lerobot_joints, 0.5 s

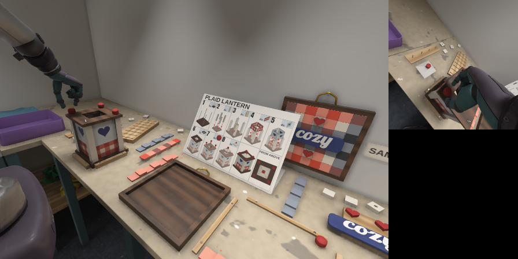R joints -81 22 -21 97 -18 39 50, 327 442 238, -9 -5 -99, 91 41 -10, 22, tips 15 21 124, 15 72 125, 7 44 74, -10 40 66, -21 39 60. Torso joints 676. Base. Camera 152 -400 466, 67 62 -41, 69 -72 4
{"j1.pos": -81.0, "j2.pos": 21.6, "j3.pos": -21.2, "j4.pos": 97.1, "j5.pos": -18.1, "j6.pos": 39.2, "j7.pos": 50.0, "grip.pos": 23, "thumb_x.pos": 15.1, "thumb_y.pos": 21.3, "thumb_z.pos": 124.4, "index_x.pos": 15.0, "index_y.pos": 72.4, "index_z.pos": 125.2, "middle_x.pos": 6.6, "middle_y.pos": 43.6, "middle_z.pos": 73.6, "ring_x.pos": -9.8, "ring_y.pos": 39.9, "ring_z.pos": 65.7, "little_x.pos": -21.4, "little_y.pos": 38.8, "little_z.pos": 59.6, "t1.pos": 675.5, "forward.pos": 0.0, "left.pos": 0.0, "turn_left.pos": 0.0}

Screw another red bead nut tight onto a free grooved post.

{"j1.pos": -42.8, "j2.pos": 22.7, "j3.pos": 13.1, "j4.pos": 93.8, "j5.pos": 12.2, "j6.pos": 38.9, "j7.pos": -35.0, "grip.pos": 22, "thumb_x.pos": 15.1, "thumb_y.pos": 21.4, "thumb_z.pos": 124.4, "index_x.pos": 14.9, "index_y.pos": 72.0, "index_z.pos": 125.2, "middle_x.pos": 6.5, "middle_y.pos": 43.7, "middle_z.pos": 73.8, "ring_x.pos": -9.8, "ring_y.pos": 39.9, "ring_z.pos": 65.8, "little_x.pos": -21.5, "little_y.pos": 39.0, "little_z.pos": 59.9, "t1.pos": 675.5, "forward.pos": 0.0, "left.pos": 0.0, "turn_left.pos": 0.0}
